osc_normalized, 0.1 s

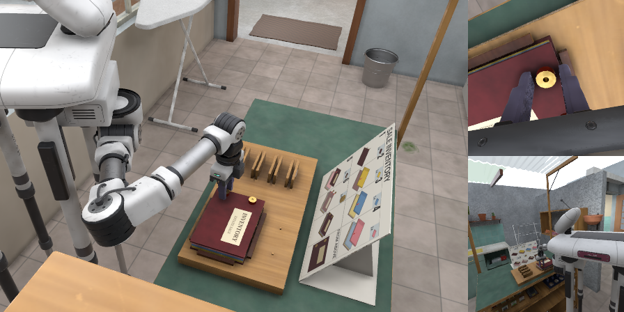R 534 -118 85, 0 0 -100, 53 85 0, 31. Camera 439 -935 916, 10 75 -65, 99 -9 6

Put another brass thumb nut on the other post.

[0.001, 0.001, -0.005, -0.010, 0.003, 0.349, 0.44]
